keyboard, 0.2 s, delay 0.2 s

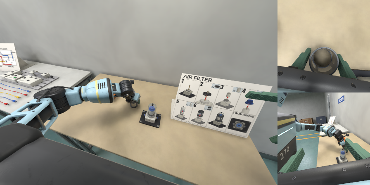R 297 183 127, -94 7 32, 31 -9 94, 110. L -34 505 467, 17 90 40, 92 1 -40, 67. Base. Head 15 42. Camera 1409, 0 67 74, 100 0 0

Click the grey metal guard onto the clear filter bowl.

L> r6 x19
